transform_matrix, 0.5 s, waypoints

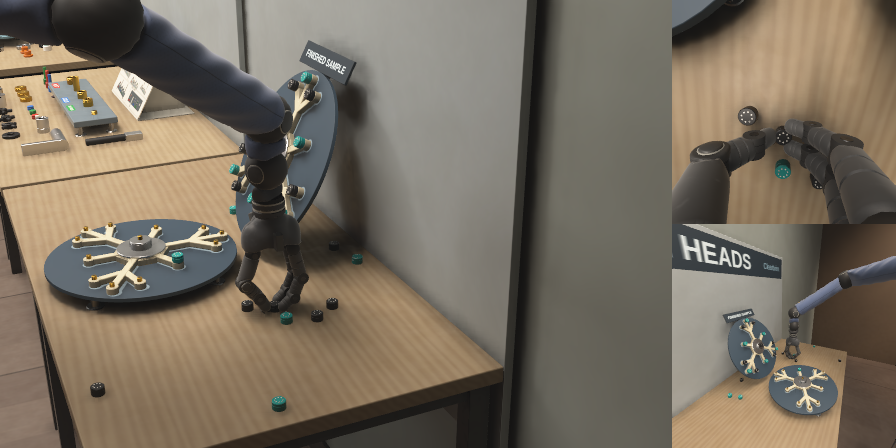R 565 -751 21, 2 -1 -100, 87 -49 2, 9, tips 0 -21 175, 15 10 177, -15 11 177. Base. Camera -594 -1781 822, 73 56 -39, 60 -80 -2
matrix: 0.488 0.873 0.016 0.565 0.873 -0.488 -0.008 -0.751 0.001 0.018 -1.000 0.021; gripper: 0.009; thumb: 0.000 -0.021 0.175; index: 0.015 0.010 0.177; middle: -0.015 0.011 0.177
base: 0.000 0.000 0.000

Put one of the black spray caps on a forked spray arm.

matrix: 0.490 0.871 0.030 0.563 0.872 -0.489 -0.015 -0.746 0.001 0.033 -0.999 0.046; gripper: 0.000; thumb: 0.000 0.006 0.163; index: 0.015 -0.009 0.167; middle: -0.015 -0.009 0.167
